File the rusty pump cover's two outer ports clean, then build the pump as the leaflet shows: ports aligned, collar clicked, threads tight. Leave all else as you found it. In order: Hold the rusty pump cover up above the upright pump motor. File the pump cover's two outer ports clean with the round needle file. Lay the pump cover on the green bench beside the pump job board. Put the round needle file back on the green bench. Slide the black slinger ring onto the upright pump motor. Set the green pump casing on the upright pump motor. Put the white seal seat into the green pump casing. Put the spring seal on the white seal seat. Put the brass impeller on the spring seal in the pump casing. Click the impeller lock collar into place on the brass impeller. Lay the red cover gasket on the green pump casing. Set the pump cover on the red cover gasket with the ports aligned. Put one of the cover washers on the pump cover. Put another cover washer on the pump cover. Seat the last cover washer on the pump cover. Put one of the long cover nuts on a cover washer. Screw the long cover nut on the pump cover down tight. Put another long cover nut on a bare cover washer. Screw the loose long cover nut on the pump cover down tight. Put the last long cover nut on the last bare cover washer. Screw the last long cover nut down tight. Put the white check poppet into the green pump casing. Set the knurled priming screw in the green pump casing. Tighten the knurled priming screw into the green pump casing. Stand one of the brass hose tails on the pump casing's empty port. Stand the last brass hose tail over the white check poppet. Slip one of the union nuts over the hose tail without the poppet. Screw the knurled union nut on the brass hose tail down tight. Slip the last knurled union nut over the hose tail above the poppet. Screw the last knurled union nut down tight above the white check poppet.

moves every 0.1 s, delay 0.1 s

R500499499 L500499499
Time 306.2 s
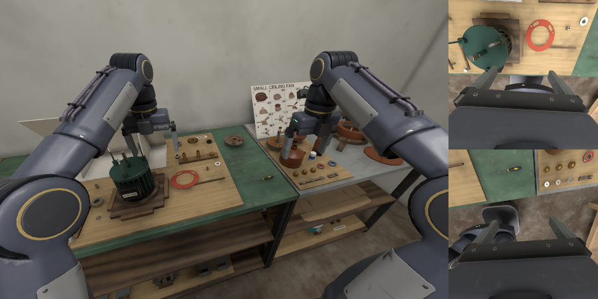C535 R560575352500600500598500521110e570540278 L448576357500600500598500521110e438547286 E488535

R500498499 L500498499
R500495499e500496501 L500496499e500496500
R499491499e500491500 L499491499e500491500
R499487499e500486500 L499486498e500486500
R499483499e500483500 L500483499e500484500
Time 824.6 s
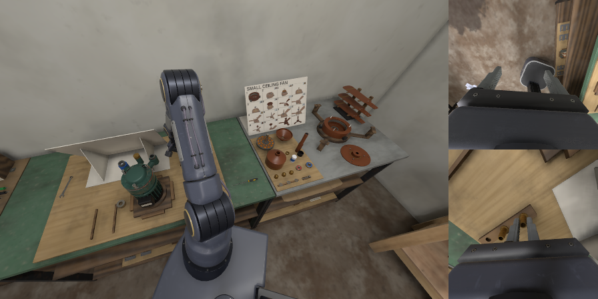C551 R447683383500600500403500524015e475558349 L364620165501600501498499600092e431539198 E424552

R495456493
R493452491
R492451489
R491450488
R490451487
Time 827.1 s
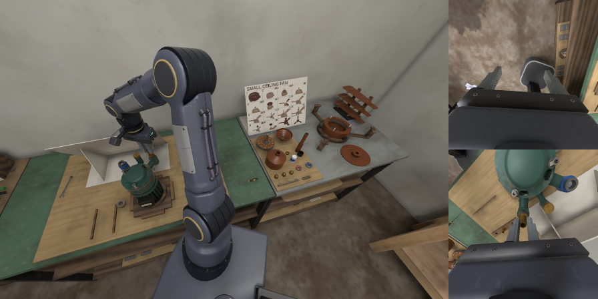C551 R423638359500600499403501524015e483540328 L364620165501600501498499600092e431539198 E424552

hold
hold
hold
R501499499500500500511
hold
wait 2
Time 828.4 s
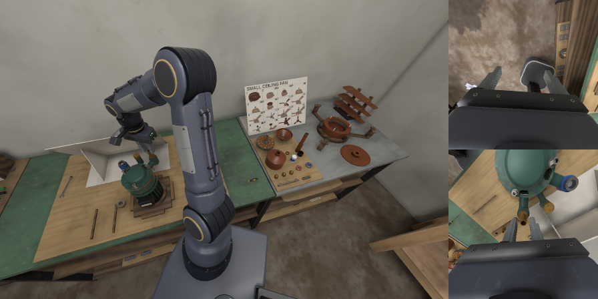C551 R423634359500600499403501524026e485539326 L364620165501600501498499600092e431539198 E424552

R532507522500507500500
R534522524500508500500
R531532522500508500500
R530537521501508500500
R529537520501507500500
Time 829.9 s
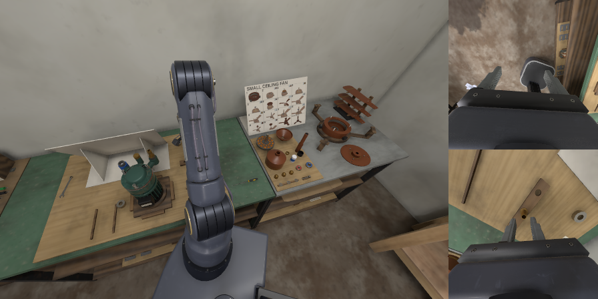C551 R462676388500600499417500555030e482554347 L364620165501600501498499600092e430539198 E424552

hold
R501499499
R501501499
R500508499
R500516499
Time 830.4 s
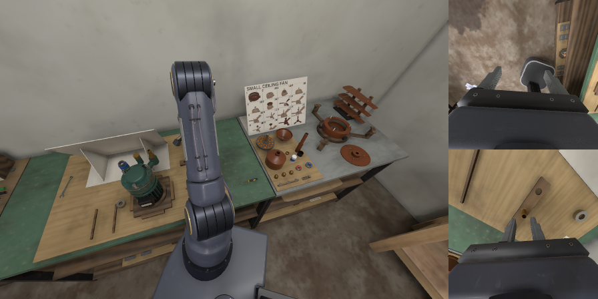C551 R462677388500600500417500555030e481554347 L364620165501600501498499600092e430539198 E424552

R500517499
R500514499
R500512499
R501510499
R501506500
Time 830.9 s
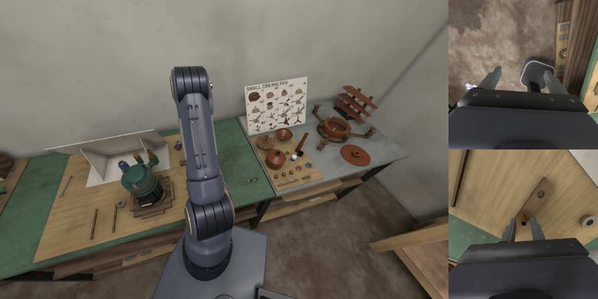C551 R462686388500600499417500555030e479559352 L364620165501600501498499600092e430539198 E424552

hold
hold
R500498499500500500470
hold
hold
hold
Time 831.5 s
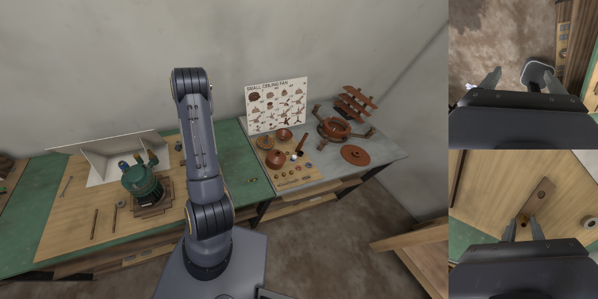C551 R462686388500600499417500555030e479560352 L364620165501600501498499600092e430539198 E424552

hold
hold
hold
hold
R501487499
R498473498
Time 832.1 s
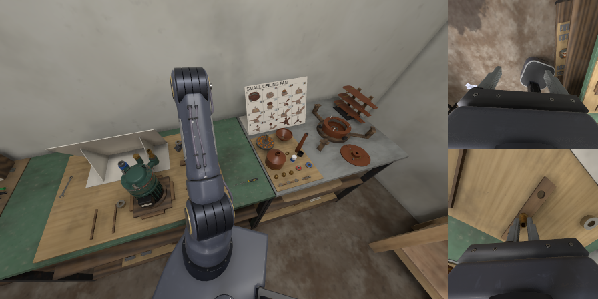C551 R462684388500600499417500555015e480559351 L364620165501600501498499600092e431539198 E424552

R489462492
R480457487
R475455484500499500500
R473454483
R471453482500499500500
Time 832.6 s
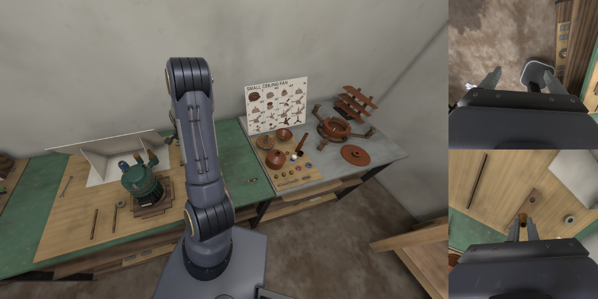C551 R453664383500600500416500555015e482546337 L364620165501600501498499600092e430539198 E424552

R472454483
R471453482500498500500
R471454482
R469456481
R468457481499499500500
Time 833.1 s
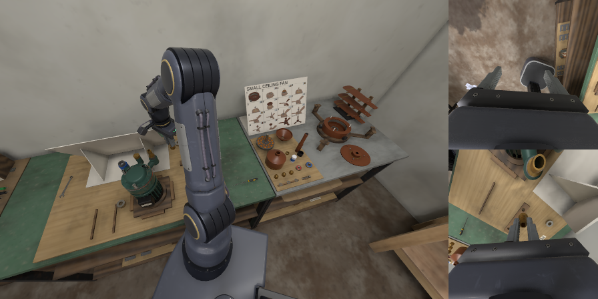C551 R437640374500600500415500553015e486539327 L364620165501600501498499600092e430539198 E424552

R466461480
R463467478500499500500
R458477475500498500500
R455488473
R453496472499498501500
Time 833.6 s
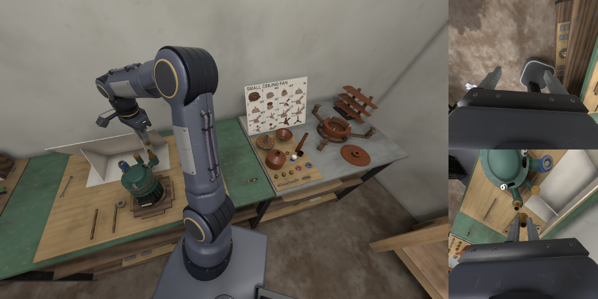C551 R417623362501600500414501551015e480540327 L364620165501600501498499600092e430539198 E424552

R453500472500498501500
R456507473500498500500
R463514477500498500500
R476520485
R490521494
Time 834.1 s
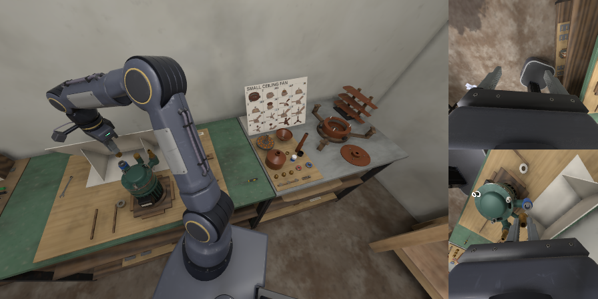C551 R394627349501600499412501548015e465545329 L364620165501600501498499600092e431538198 E424552

R499514498
hold
hold
R501499500
hold
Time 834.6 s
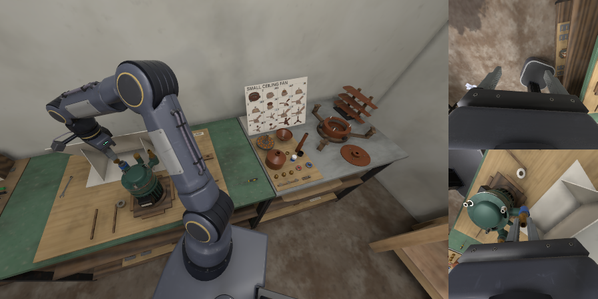C551 R392632348500600499412501548015e463546330 L364620165501600501498499600092e431538198 E424552

hold
R501499500
hold
R501499500
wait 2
R503505504
R504511508
R504512506
R502508502
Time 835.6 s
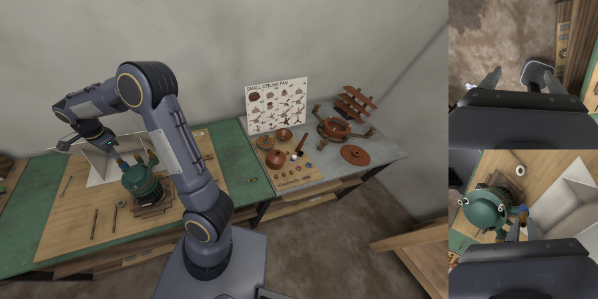C551 R393636350500600499412501548015e463547331 L364620165501600501498499600092e431539198 E424552

R501506500
R501505500
hold
hold
hold
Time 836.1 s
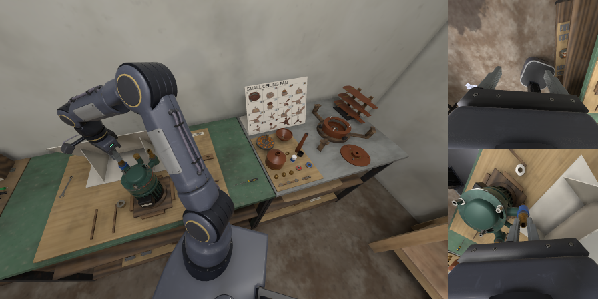C551 R393638350500600499412501548015e462547331 L364620165501600501498499600092e431538198 E424552

R501500500500500500511
hold
hold
R501499499
R501492498500500500526
R500481497
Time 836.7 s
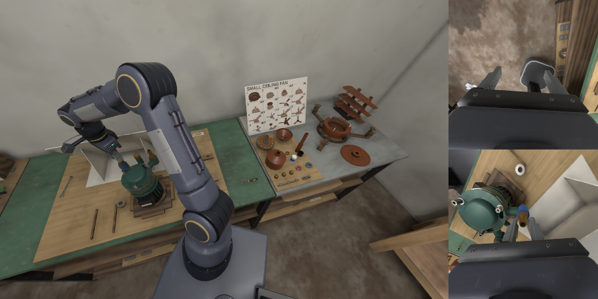C551 R393637350501600499412501548040e462547331 L364620165501600501498499600092e431539198 E424552

R496483489503504498500
R490499476507512493500
R486518469509516491500
R487535472508514492500
R491545478506511494500
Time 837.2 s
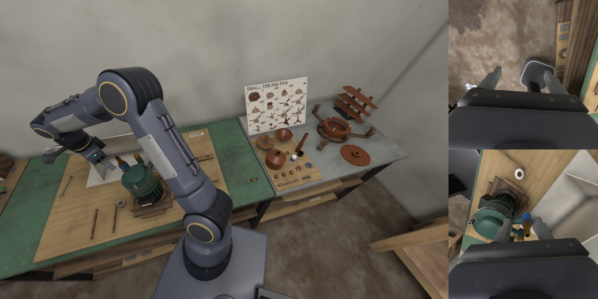C551 R387644339513599509424504565052e452550326 L364621165501600501498499600092e431539199 E424552

R492549482506509495500
R492550482506508495500
R492549482506508496500
R493547483506508497500
R494546483506508497500
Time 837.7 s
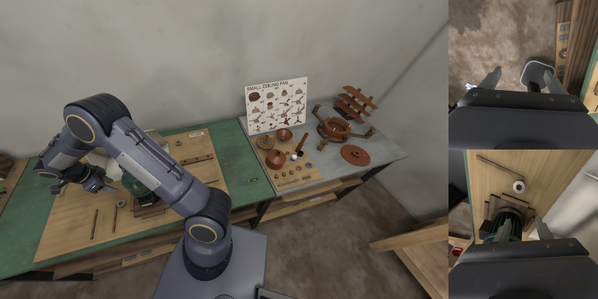C551 R383668330523596517435502576052e432563319 L364620165501600501498499600092e431538198 E424552

R494539486505506497500
R496531489504505498500
R498518494502503499500
R500507497
hold
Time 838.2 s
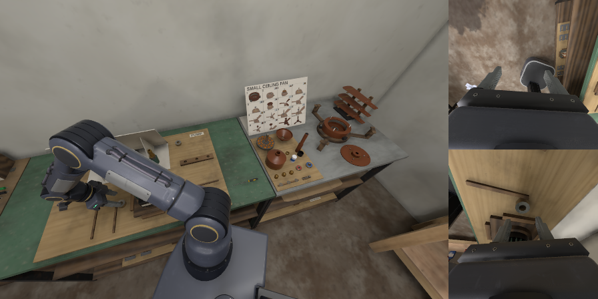C551 R381682325528594520441500581052e422573314 L364620165501600501498499600092e431538198 E424552

hold
hold
R500511500
R500522499
R501524499
R501518499
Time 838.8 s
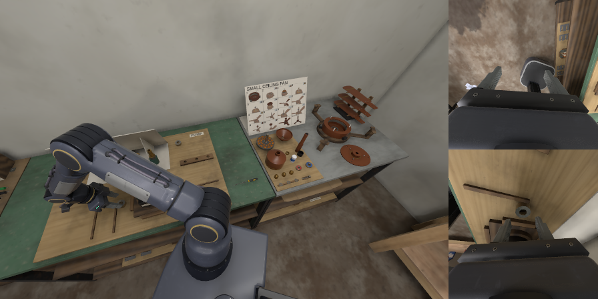C551 R381688325528594520441501580052e420578314 L364620165501600501498499600092e431538198 E424552

R501515500
R501512500
R501507500
hold
hold
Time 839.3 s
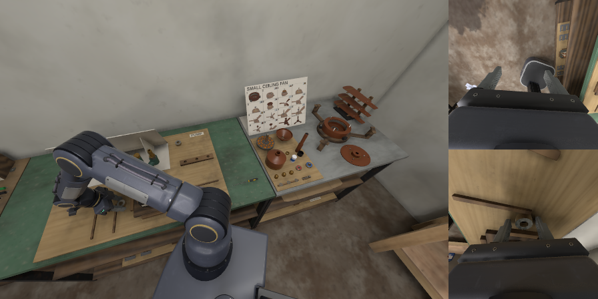C551 R381694325528594520441500580052e418581314 L364620165501600501498499600092e431538198 E424552

R501499500500500500460
R501499500500500500460
R501500500500500500460
hold
R501499500500500501461
hold
